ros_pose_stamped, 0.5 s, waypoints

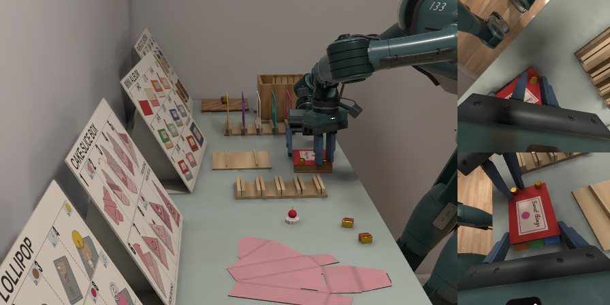R 379 -127 19, 6 74 -67, 100 -7 1, 94. L 359 -16 34, 1 1 -100, 82 57 1, 26. Base. Camera 644 1780 597, -3 -96 -29, -100 3 -2
right_pose: {position: {x: 0.3787, y: -0.1270, z: 0.0193}, orientation: {x: -0.665, y: -0.624, z: -0.302, w: 0.276}}
right_gripper: {position: 0.0937}
left_pose: {position: {x: 0.3588, y: -0.0160, z: 0.0337}, orientation: {x: 0.462, y: 0.887, z: 0.007, w: 0.000}}
left_gripper: {position: 0.0261}
base: {forward: 0.0000, left: 0.0000, turn_left: 0.000}

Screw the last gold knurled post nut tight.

right_pose: {position: {x: 0.3786, y: -0.1268, z: 0.0194}, orientation: {x: -0.665, y: -0.624, z: -0.301, w: 0.278}}
right_gripper: {position: 0.0880}
left_pose: {position: {x: 0.3589, y: -0.0156, z: 0.0378}, orientation: {x: 0.277, y: 0.961, z: 0.003, w: 0.003}}
base: {forward: -0.0002, left: -0.0001, turn_left: 0.000}
